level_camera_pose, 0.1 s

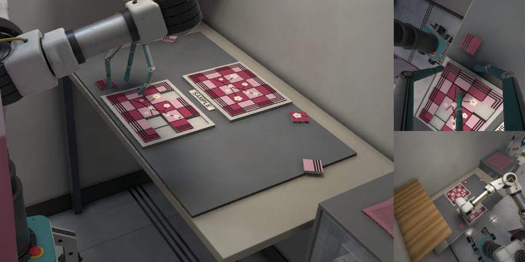R -160 867 1433, -19 97 -12, 84 23 50, 88, tips 0 -51 200, 43 25 200, -43 25 199. Base. Camera 922, 3 58 81, 100 -6 0
R460717608481597488584523550088t500500500i500500500m500500500 B500500500

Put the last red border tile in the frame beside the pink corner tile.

R455714613454584471572554544088m500501500
